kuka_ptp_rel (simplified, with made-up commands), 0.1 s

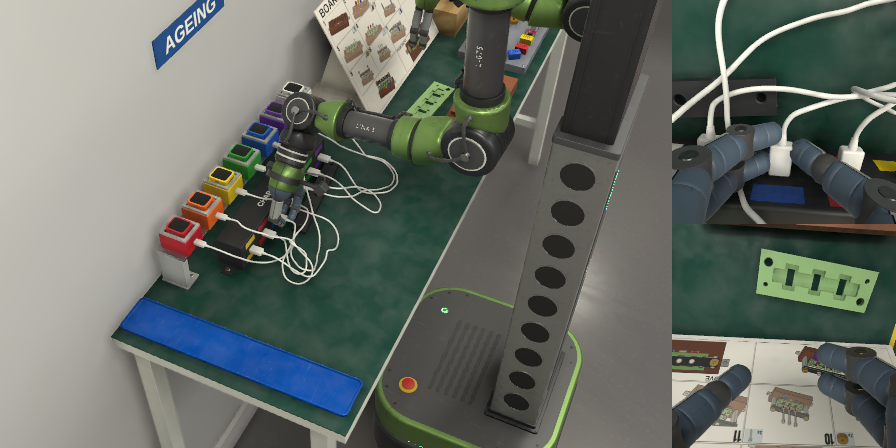R joints 0 -24 123 -39 -89 -100, 334 -288 158, 8 1 -100, -15 99 0, 46, tips 0 -32 146, 12 31 147, -12 31 147. L joints -3 -11 94 -41 -83 -80, 404 274 46, 10 0 -100, 0 100 0, 8, tips 0 13 145, 12 -10 146, -12 -16 146. Torso joints 827. Base. Camera -215 1330 1292, 30 -63 -72, -90 -43 0

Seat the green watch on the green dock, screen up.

R: GRIP(45.6)
L: PTP_REL {A1 -0.06, A2 -0.23, A3 0.28, A4 0.00, A5 -0.07, A6 0.02}
L: GRIP(21.7)
L: SET_thumb({thumb_x 0.0, thumb_y 4.2, thumb_z 0.7})
L: SET_index({index_x 0.0, index_y -3.5, index_z 0.7})
L: SET_middle({middle_x 0.0, middle_y -2.8, middle_z 0.9})
